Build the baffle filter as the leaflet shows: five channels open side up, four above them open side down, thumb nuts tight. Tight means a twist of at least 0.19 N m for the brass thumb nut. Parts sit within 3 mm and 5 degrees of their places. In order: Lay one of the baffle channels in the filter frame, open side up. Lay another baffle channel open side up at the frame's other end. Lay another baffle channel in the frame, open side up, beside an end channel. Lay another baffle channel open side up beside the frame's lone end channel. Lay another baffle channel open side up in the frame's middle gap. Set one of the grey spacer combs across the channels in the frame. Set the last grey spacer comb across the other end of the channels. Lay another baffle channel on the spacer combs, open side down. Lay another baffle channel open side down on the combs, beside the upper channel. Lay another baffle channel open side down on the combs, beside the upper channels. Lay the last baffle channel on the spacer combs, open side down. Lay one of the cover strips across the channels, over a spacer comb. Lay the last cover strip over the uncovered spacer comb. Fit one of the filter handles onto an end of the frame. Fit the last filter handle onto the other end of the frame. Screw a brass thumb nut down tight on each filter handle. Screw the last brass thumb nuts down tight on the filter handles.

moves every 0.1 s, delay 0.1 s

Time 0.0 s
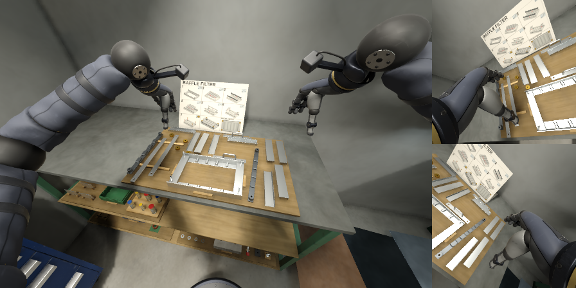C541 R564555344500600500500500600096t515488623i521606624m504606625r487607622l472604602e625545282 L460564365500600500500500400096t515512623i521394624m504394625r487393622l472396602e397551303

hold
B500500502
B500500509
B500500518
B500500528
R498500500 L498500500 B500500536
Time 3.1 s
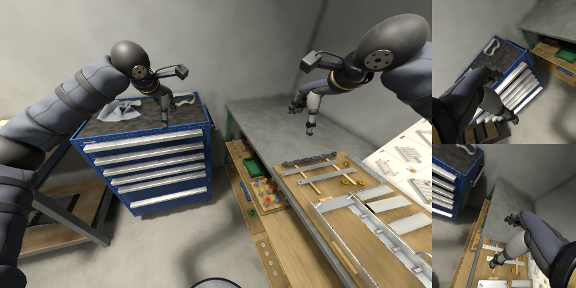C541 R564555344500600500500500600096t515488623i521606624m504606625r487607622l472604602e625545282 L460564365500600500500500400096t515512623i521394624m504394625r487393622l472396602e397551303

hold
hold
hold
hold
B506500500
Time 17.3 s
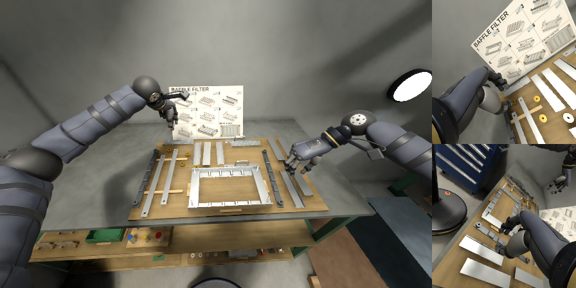C541 R574604334495600500400495496022t515526625i524562626m506564626r490540566l478539560e632564267 L454587386500600505501505400022t515474624i524438626m506436626r490460566l479461559e399562304

R500514501500500501500t500504500m500496500 L494525519502499500500t500499499i500503499
R500514501500500502500t500504500 L496525519502499500500t501491497i499507498m500505498r500500498l500500499
R501514501t500503499i499497499m500496499r500500499 L495525519t500499500i500501500m500501500r500500499l501500500
R502513501500500501500t500502500i500499500m500499500r500500499 L495525519502500500500t501490498i499504499m500505498r500500499l500500499
R501513501500500501500r500499500 L495525519t501484495i499507498m500507497r500500497l500499498
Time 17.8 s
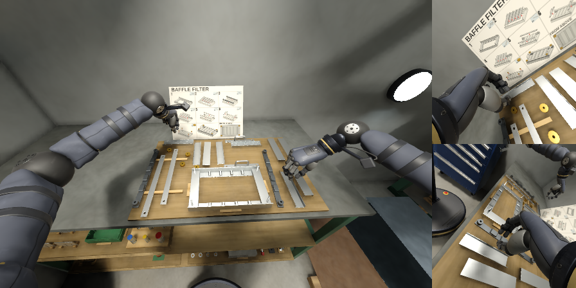C541 R574611334492600500400492497011t515533624i523559625m506559625r490540566l478539560e632566267 L452601396500600508502508400010t516466623i523442625m506440625r490460565l479461559e403567305

R500514501500501502500r500500501 L495526518502499500500t499502500i500499500m501500500r500500501l500500501
R500514501 L495526518502499500500t499506502i501495501m500497502
R501514501500500502500 L495526518502499500500r500500502l500500502
R501513501 L496525517502500500500
R501512501500500501500r500500499 L496524515502500500500t500501501
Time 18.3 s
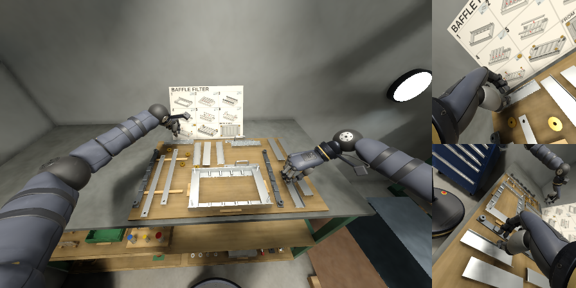C541 R575619335489599499401489497012t515533625i524560626m506560626r490540567l478539560e632569267 L449615406500599510503510401011t515466624i524440625m506440625r490460566l478461560e409573307

R500510500500500501500 L496520513
R500509500 L497515511502499500500
R500506500 L499510507
R500503500 L499507504
R500501500
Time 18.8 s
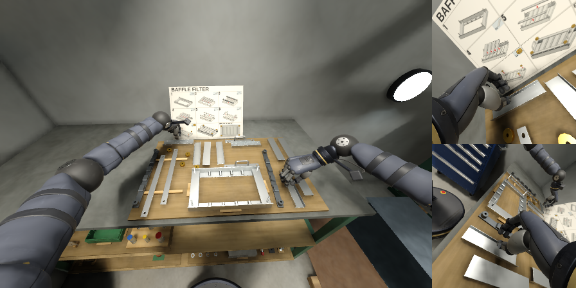C541 R575623335488599499401488497012t515533625i524560626m506560626r490540566l479539560e632570267 L448623412500599512504512401012t515467625i524440625m506440625r490460566l478461560e414576309

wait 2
L499500500
hold
R500501501
R501503501
R501504501
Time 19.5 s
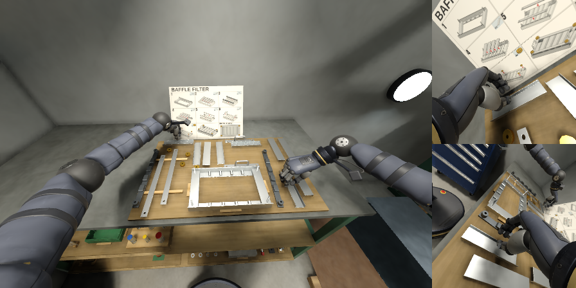C541 R575623336488599499401488497012t515533625i524560626m506560626r490540566l479539560e631570267 L448623412500599512504512401012t515467625i524440625m506440625r490460566l478461560e414576309

R501505500
R500505500
R500505500
R500506500
R500506500
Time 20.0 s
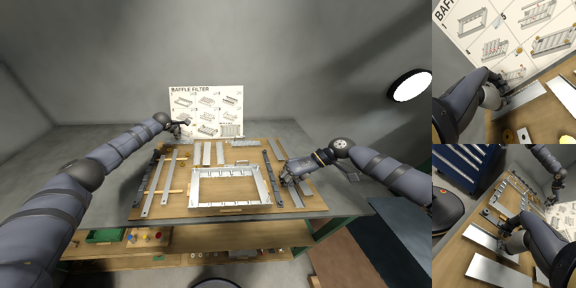C541 R575626336488599499401488497012t515533625i524560626m506560626r490540566l479539560e631571267 L448623412500599512504512401012t515467625i524440625m506440625r490460566l478461560e414576309

R500505500
R500505500
R500504500
hold
hold
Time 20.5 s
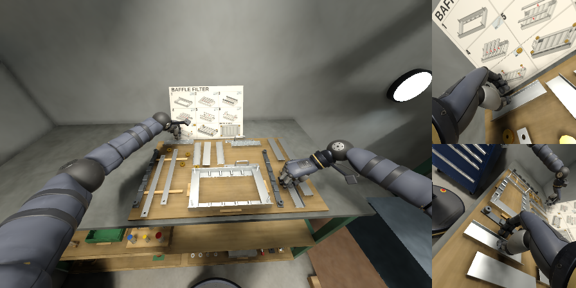C541 R575628336488599499401488497012t515533624i524560626m506560626r490540566l479539560e631572268 L448623412500599512504512401012t515467625i524440625m506440625r490460566l478461560e414576309

R499501500t500505500i500493500m500495500
hold
Rt500506500i500493500m500494500
Rt500505500i500495499m500494500
Rt500505500i500497499
Rt500501499i499496499m500499499
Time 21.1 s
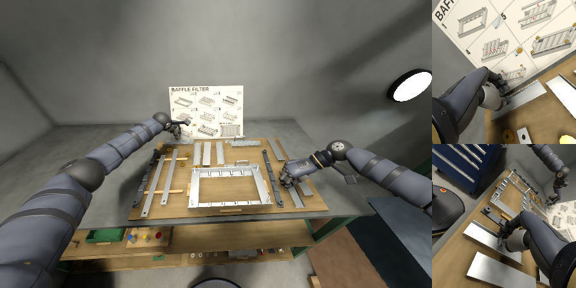C541 R575628336488599499401488497000t515539625i525553626m506553626r490540566l479539560e631572268 L448623412500599512504512401012t515467625i524440625m506440625r490460566l478461560e414576309

Rt501512495i498492497m500495496r500500499l500500499
Rt502522490i496487495m499490494r500500497l501500497
Rt503529486i495484493m499487492
R500499500r500500497
R500493500i497484493r500500497l501500498
